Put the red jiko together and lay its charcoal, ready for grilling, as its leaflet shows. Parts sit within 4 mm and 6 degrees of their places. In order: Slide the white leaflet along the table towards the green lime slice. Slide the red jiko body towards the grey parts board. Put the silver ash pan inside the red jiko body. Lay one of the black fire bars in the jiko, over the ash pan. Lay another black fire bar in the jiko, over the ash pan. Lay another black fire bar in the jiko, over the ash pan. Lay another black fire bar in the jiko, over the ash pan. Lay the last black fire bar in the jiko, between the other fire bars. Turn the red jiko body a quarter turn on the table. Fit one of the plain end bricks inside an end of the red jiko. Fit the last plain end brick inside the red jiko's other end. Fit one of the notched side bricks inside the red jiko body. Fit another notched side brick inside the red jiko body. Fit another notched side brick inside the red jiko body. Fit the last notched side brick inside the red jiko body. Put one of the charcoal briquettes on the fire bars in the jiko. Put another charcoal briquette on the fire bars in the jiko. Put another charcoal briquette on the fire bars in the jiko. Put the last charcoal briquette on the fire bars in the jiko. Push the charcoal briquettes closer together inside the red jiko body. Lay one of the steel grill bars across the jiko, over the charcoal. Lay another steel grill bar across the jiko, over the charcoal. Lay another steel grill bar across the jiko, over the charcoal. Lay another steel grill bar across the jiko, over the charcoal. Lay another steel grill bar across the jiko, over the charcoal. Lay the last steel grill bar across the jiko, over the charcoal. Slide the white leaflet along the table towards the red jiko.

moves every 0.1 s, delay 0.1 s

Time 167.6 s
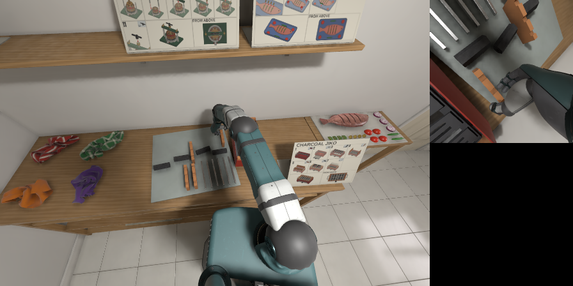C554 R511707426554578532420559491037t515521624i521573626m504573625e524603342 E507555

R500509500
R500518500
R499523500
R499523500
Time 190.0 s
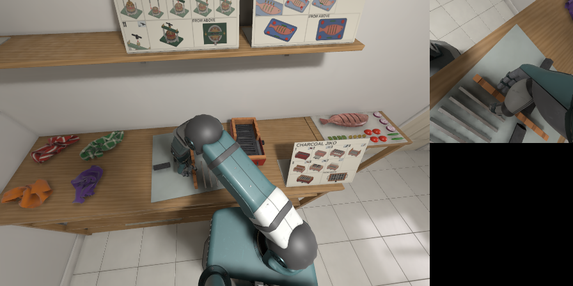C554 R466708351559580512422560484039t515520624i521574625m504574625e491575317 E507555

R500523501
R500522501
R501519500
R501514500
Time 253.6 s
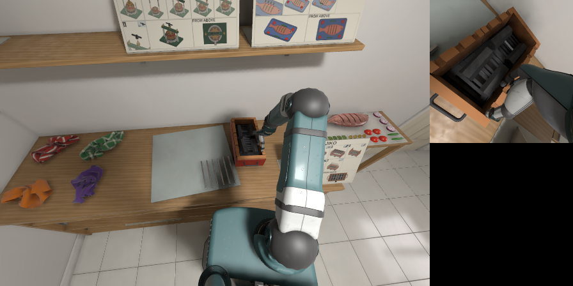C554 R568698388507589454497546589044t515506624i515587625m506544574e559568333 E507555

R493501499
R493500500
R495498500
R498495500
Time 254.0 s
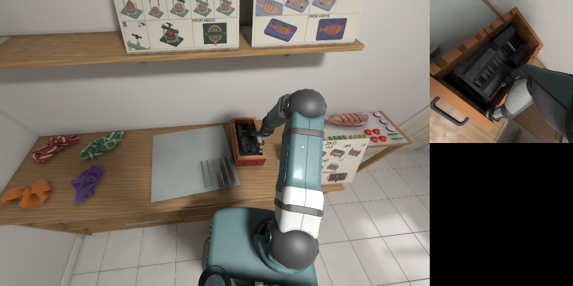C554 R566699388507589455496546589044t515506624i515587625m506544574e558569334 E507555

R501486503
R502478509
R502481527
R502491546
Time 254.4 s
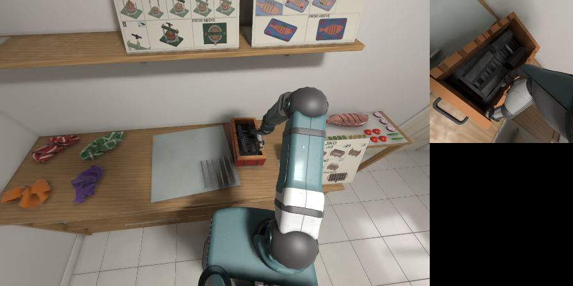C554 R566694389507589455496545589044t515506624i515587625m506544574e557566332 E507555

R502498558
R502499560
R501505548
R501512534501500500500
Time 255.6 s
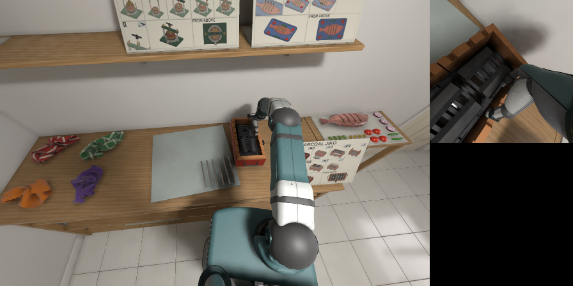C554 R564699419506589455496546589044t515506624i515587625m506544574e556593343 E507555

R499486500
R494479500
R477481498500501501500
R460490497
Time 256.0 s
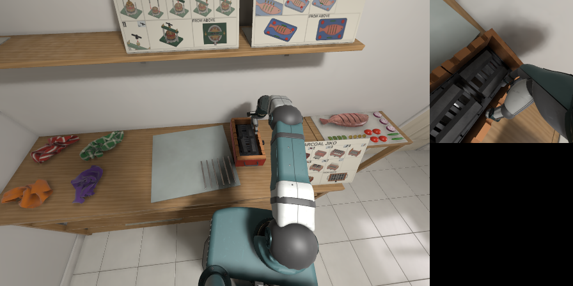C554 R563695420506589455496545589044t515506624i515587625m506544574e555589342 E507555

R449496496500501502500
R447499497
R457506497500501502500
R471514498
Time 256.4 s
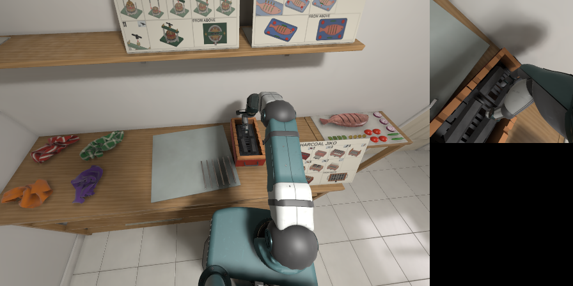C554 R545692418503589455496545589044t515506624i515587625m506544574e547584341 E507555

R485519499
R495518500
R502512500
R505505500
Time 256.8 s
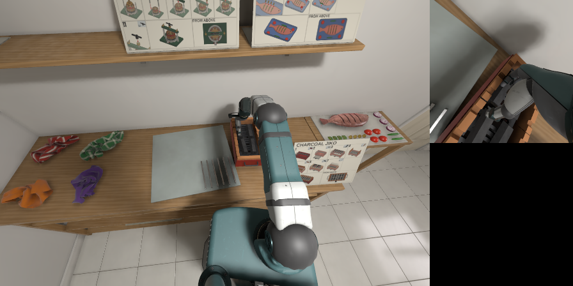C554 R537698418502589455496545589044t515506624i515587625m506544574e543589342 E507555

R507501500500500500500
R508499500
R506498500
R502495500
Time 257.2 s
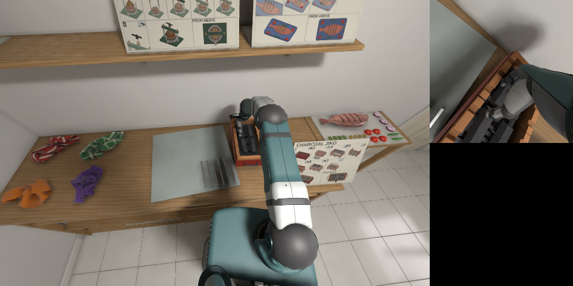C554 R539699418502589455496545589044t515506624i515587625m506544574e544590343 E507555

R499486500
R499478500
R499482500
R500492500
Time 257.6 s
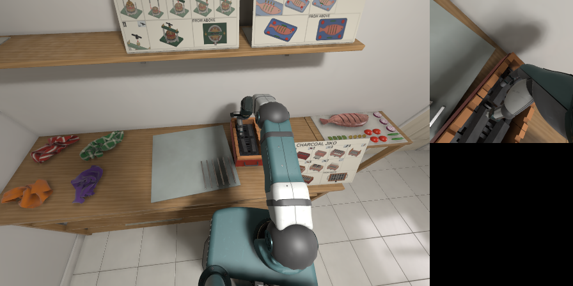C554 R539694418502589455496545589044t515506624i515587625m506544574e544586342 E507555

R500499500
hold
R500500498
R500499488
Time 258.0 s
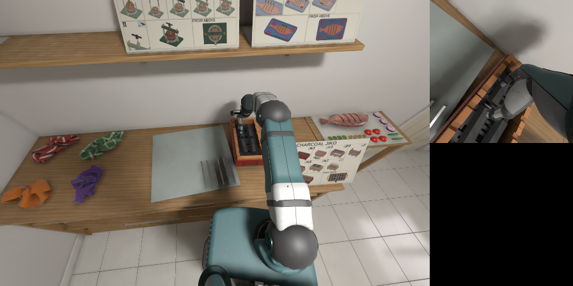C554 R539692418502589455496545589044t515506624i515587625m506544574e544585341 E507555

R501499476
R501498462
R501498454
R501498456
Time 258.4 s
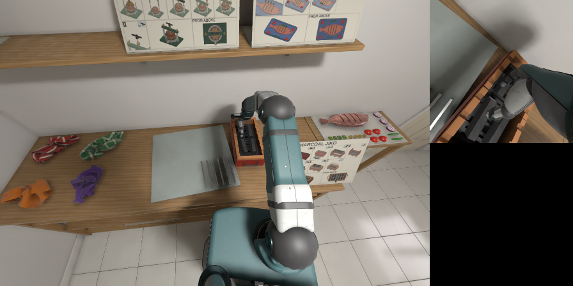C554 R539692409502589455496545589044t515506624i515587625m506544574e544576338 E507555

R501499464
R501499479
hold
R500500499
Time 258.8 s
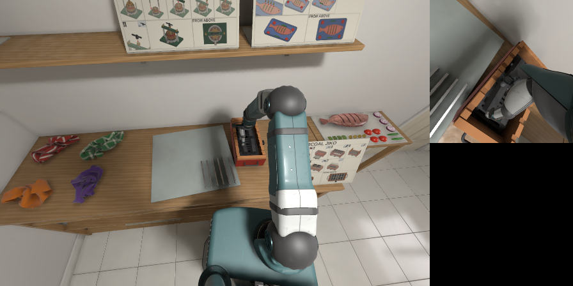C554 R540692395502590455496545589044t515506624i515587625m506544574e544566333 E507555

hold
R500501500
R500508500
R500516500
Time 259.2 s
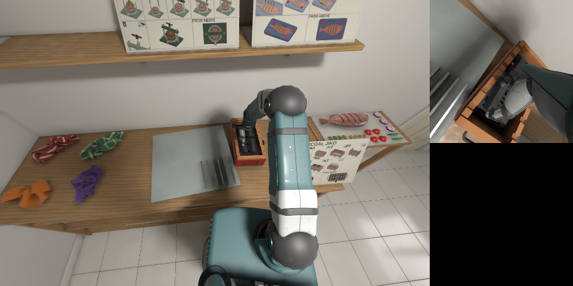C554 R540692394502589455496545589044t515506624i515587625m506544574e544566333 E507555

R499520500
R500517500
R502510500
R505503500
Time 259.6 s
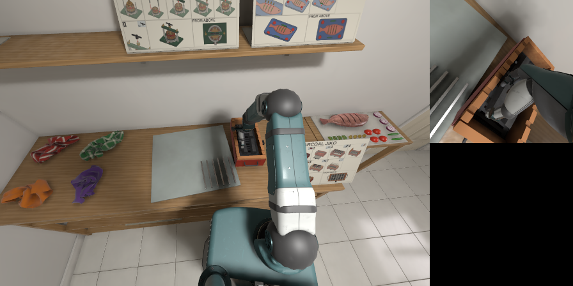C554 R539699394502589455496545589044t515506624i515587625m506544574e544571336 E507555

R504499500
R501496500
R501487500
R504479499
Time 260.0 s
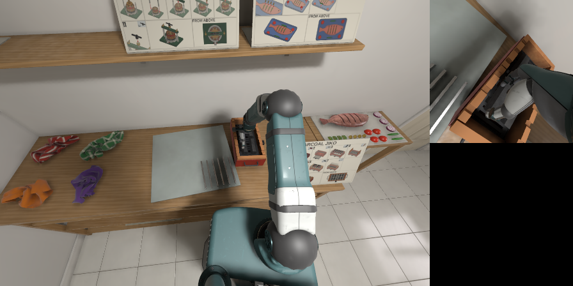C554 R541699394502589455497545589044t515506624i515587625m506544574e544571336 E507555

R521481499500499499500
R539490498
R550496498499499498500
R551499497499499498500
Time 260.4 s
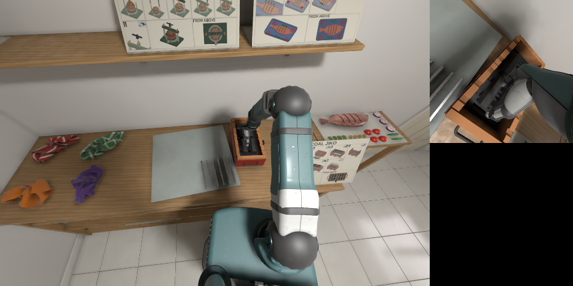C554 R549692394504589455496545589044t515506624i515587625m506544574e549566333 E507555

R540506498
R527514498500499499500
R514518499
R505518500
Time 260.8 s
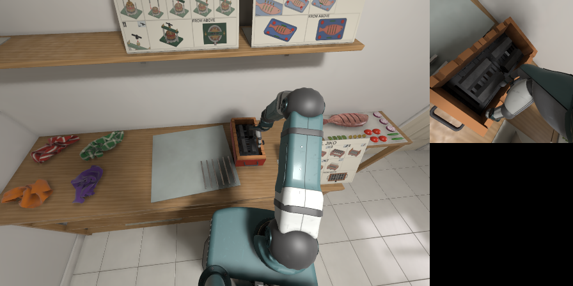C554 R565694393506589454496546589044t515506624i515587625m506544574e557569334 E507555

R499512500
R496504500
R497498500
R499495500
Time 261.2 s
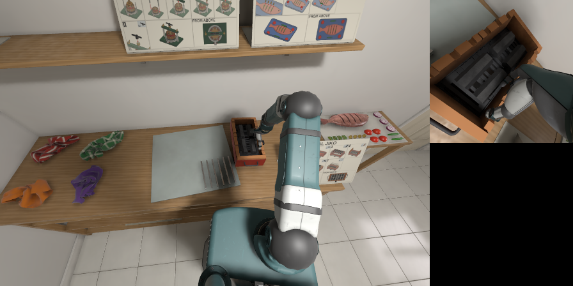C554 R565699393507589454496546589044t515506624i515587625m506544574e557572335 E507555

R500487500
R501479500
R501482500
R500492499
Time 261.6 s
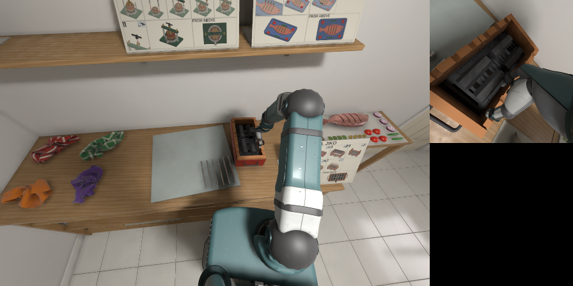C554 R565694393507589455496546589044t515506624i515587625m506544574e557568333 E507555

hold
hold
R500493500
R500486500
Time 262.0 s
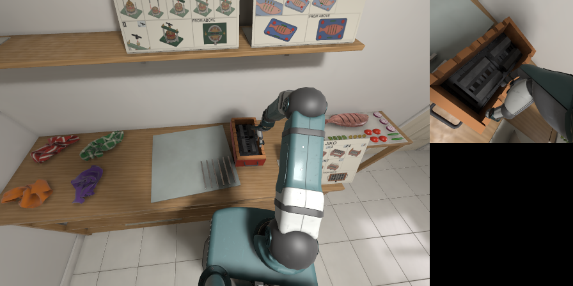C554 R565692393507589454496546589044t515506624i515587625m506544574e557567332 E507555

R500488500
hold
hold
hold
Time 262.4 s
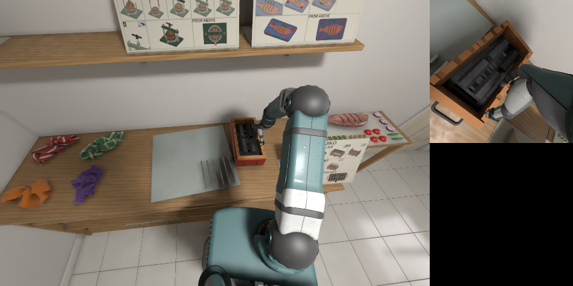C554 R565689393507589455496546589044t515506624i515587625m506544574e557565331 E507555

Ri500501500m500500501
Rt500496501i501506501m499501512
Rt500489500i503509501m498510532
Rt500485499i505514499m498539546
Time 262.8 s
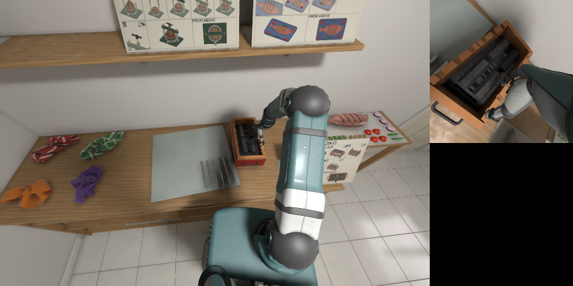C554 R565689393507589454496546589049t515504625i516592626m506543582e557565331 E507555

Rt500486498i505510499m499559536
Ri503508498m500551516
Rt500497499m500523502
Rm500509500
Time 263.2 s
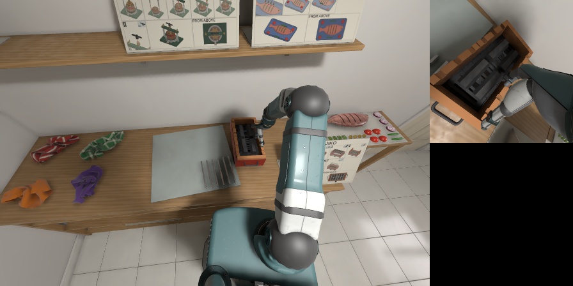C554 R565689393507589454496546589096t515488623i521603625m504601625e557565331 E507555

hold
R500498499t500510501i500497500m500493500
R496489498501500500500t500517502i500491500m500489500
R489481495503499500500t500515501m500489500
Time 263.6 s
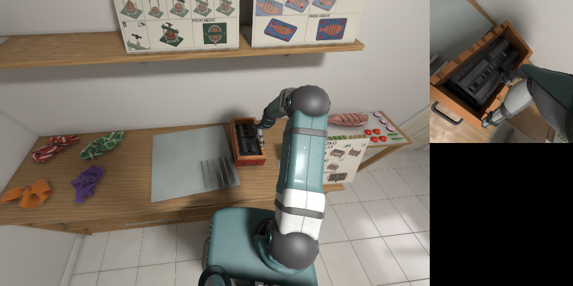C554 R565688393507589454496546589090t515494624i521598627m504600626e557564331 E507555

R471488488507496499500t500512500i500494498m500489500
R454502480510493499500t500510500i500493499m500488500
R443511475512491500500t500512500i500490500m500488500
R440513474513490501500t500511500i500488500m500488500
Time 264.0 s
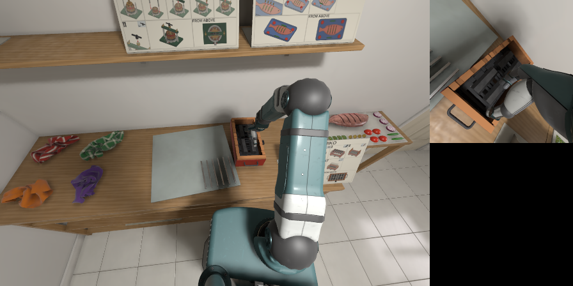C554 R552686388510593465490536593061t515510625i521588625m504586626e551557326 E507555

R439514474513490502500t500510500i500488500m500488500
R439513474513489503500t500509500i500488500m500487500
R438514474513488503500t500509500i500488500m500489500
R438514473513488504500t500503500i500494500m500494500
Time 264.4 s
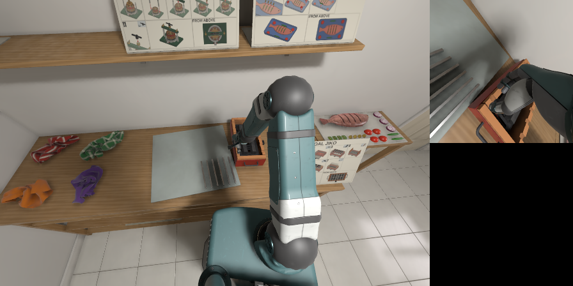C554 R528691378512598485475517595033t515523625i521572626m504570626e539554324 E507555

R440517470514489506500t500504500i500495500m500497500
R443519467517489508500t500503499i500497499m500498499
R447523463519490511500t500508498i500494499m500497499
R450526460520490514500t500501500i501499500m500500499
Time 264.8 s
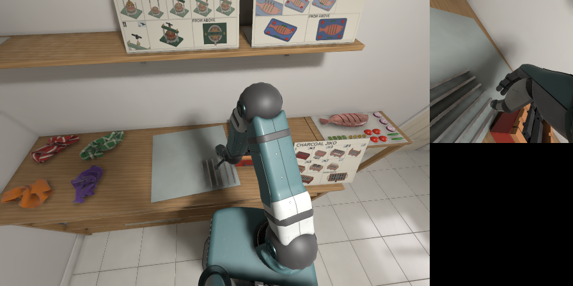C554 R505698367504600508459494591022t515528624i521565625m504565625e524558325 E507555

R453528458520490516500m500501500
R459529461519490516500
R472531473513493512500i500501500
R485532485506496507500
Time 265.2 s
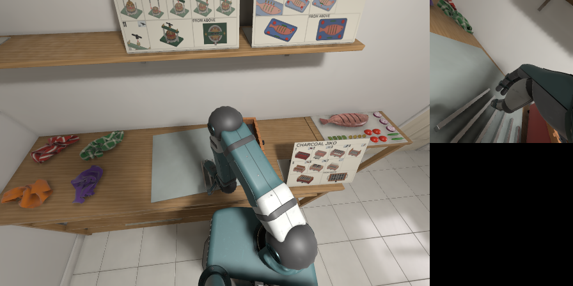C554 R487708352482593533452462579021t515528624i522565625m504565625e506580330 E507555

R494521495
R498509498
hold
hold
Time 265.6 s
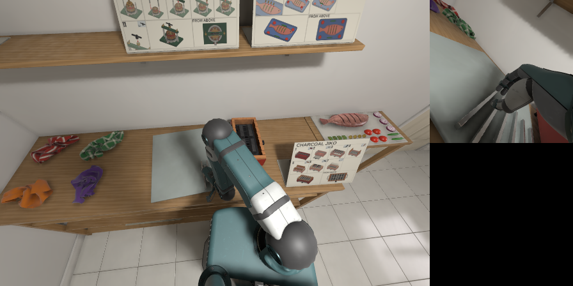C554 R484715350478591536452458577022t515528625i521565625m504565625e501594331 E507555

R501511500501500500500
R501521500
R500524500500500500500
R500519500
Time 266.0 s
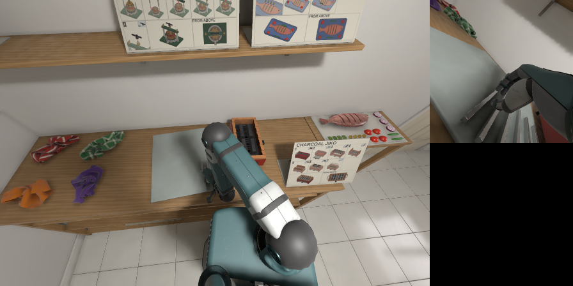C554 R485721350478590536452457577022t515528625i521565625m504565625e500599332 E507555

R500513500
R499507500
R489503498500497500500
R479501496500495500500
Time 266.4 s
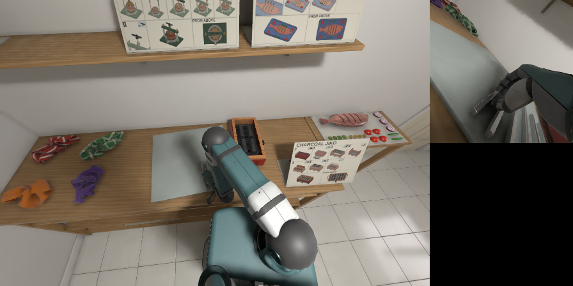C554 R484726350477591536452458577021t515529624i521565625m504565625e500605332 E507555

R472500497500493500500
R471500498500494500500
R471500501500494500500
R471500502500495500500
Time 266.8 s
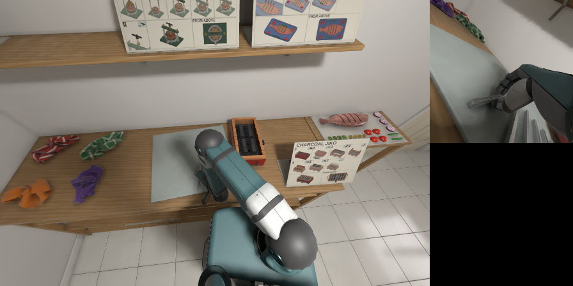C554 R473726349475591534445458572021t514529624i521565625m504565625e494604328 E507555

R470500505500495500500t502499500
R471501507500496500500
R472500510500497500500t502499500
R474500512500497500500
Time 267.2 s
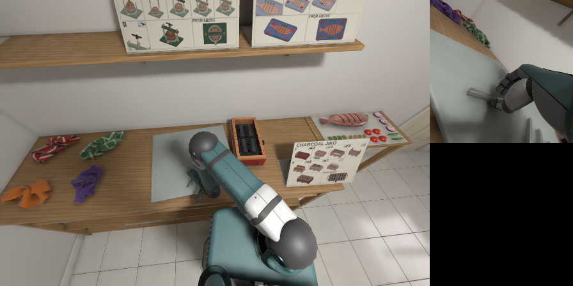C554 R461726351473591532441458568021t515529624i521565625m504565625e490602325 E507555

R475500515
R477500515
R484498511500499501500
R492495506500500500500t500499500
